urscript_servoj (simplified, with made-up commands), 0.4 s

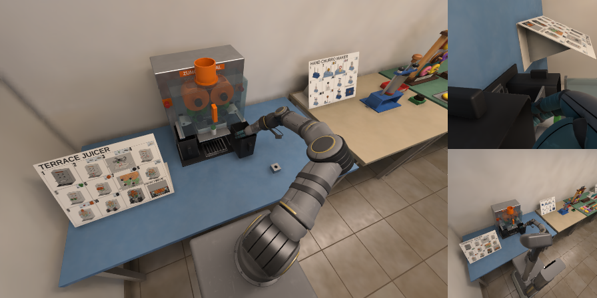R joints 69 66 53 75 4 54 -145, 554 -192 156, 59 0 -80, 0 100 0, 81, tips 12 -13 102, 19 92 103, 4 87 106. Torso joints 579. Base. Camera 11 131 786, 60 -23 -77, -36 -93 0
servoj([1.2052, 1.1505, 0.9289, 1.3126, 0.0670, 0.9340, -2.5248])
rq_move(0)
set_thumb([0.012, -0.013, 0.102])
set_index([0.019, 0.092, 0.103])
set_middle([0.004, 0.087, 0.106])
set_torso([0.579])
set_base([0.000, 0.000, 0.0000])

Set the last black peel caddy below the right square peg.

servoj([1.1082, 1.2094, 0.9174, 1.1796, 0.0590, 0.9268, -2.5070])
rq_move(18)
set_thumb([0.012, 0.014, 0.106])
set_index([0.018, 0.072, 0.108])
set_middle([0.002, 0.074, 0.107])
